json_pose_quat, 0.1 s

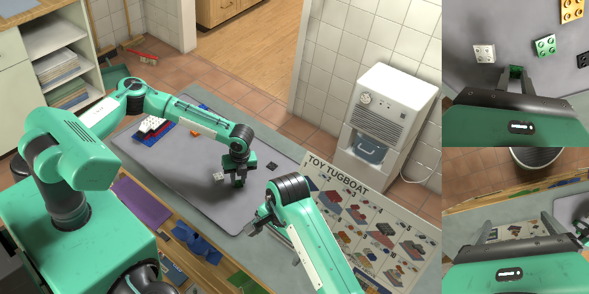R 405 -278 255, 0 0 -100, 0 100 0, 110. L 620 55 24, 0 0 -100, 84 -54 0, 25. Base. Camera -74 -566 1158, 49 50 -72, 72 -69 1
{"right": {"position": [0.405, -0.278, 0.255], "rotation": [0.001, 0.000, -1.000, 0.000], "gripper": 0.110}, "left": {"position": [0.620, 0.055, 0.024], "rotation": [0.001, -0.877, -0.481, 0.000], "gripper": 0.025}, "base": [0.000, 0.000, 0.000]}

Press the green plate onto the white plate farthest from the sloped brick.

{"right": {"position": [0.405, -0.278, 0.254]}, "left": {"position": [0.620, 0.056, 0.023], "rotation": [0.000, -0.877, -0.481, -0.001], "gripper": 0.012}}
